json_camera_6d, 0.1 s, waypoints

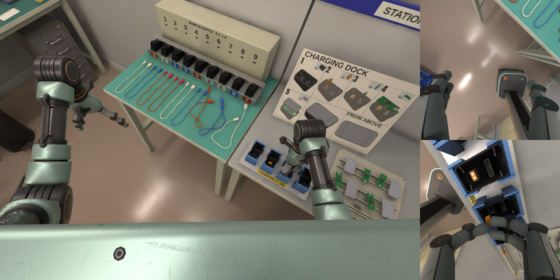R 312 116 799, 8 61 79, 80 -51 32, 1, tips 0 -10 130, 12 8 132, -12 6 130. L -367 -54 705, 0 48 88, 100 -1 1, 126, tips 0 75 145, 12 -74 147, -12 -74 147. Base. Camera 1645, 0 -47 -88
{"right": {"position": [0.312, 0.116, 0.799], "rotation": [-0.596, -0.606, 0.527, 0.800, -0.509, 0.319], "gripper": 0.001, "thumb": [0.000, -0.010, 0.130], "index": [0.012, 0.008, 0.132], "middle": [-0.012, 0.006, 0.130]}, "left": {"position": [-0.367, -0.054, 0.705], "rotation": [-0.014, -0.880, 0.475, 1.000, -0.013, 0.006], "gripper": 0.126, "thumb": [0.000, 0.075, 0.145], "index": [0.012, -0.074, 0.147], "middle": [-0.012, -0.074, 0.147]}, "base": [0.000, 0.000, 0.000]}

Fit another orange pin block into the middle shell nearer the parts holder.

{"right": {"position": [0.312, 0.117, 0.801], "rotation": [-0.595, -0.609, 0.524, 0.800, -0.510, 0.317], "gripper": 0.000, "thumb": [0.000, -0.010, 0.129], "index": [0.012, 0.006, 0.130], "middle": [-0.012, 0.006, 0.130]}, "left": {"position": [-0.366, -0.054, 0.705], "rotation": [-0.014, -0.880, 0.475, 1.000, -0.013, 0.006], "gripper": 0.126, "thumb": [0.000, 0.075, 0.145], "index": [0.012, -0.074, 0.147], "middle": [-0.012, -0.074, 0.147]}, "base": [0.000, 0.000, 0.000]}
